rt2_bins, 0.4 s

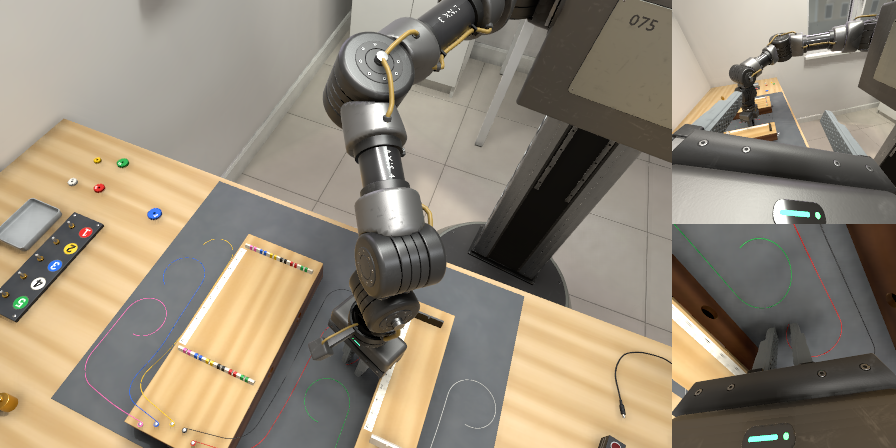R 651 -213 815, 14 -4 -99, -27 -96 0, 19. L 464 151 1141, -6 -100 -7, -94 8 -32, 110. Camera 880 -149 1536, -51 -26 -82, -51 86 4

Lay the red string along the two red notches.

0 128 128 128 128 128 128 249 128 128 128 128 128 128 0
